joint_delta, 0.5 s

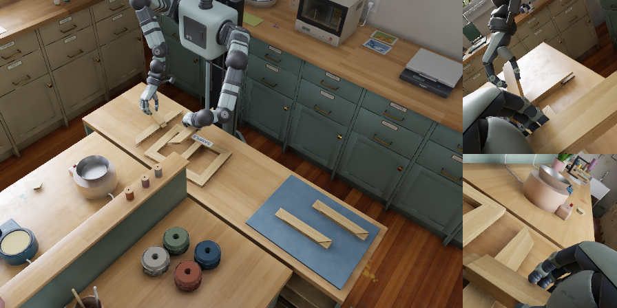R joints 124 -10 44 105 35 24 29, 503 78 65, 9 32 -94, 100 -3 8, 26, tips 13 20 104, 18 57 105, 3 61 106, -11 60 102. L joints 114 35 -1 62 -66 -73 -52, 469 303 92, -30 -9 -95, -3 100 -8, 33, tips 13 -14 105, 18 -60 105, 3 -60 105, -11 -60 102. Torso joints 733. Base. Camera 1419 1172 1303, -56 -39 -73, -62 78 6

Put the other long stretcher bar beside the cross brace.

R501499501500502500501496t499502500i499500500m500498500r501499500 L501501500500499500500485t500491499i500506499m500502500r500501500 B499437500
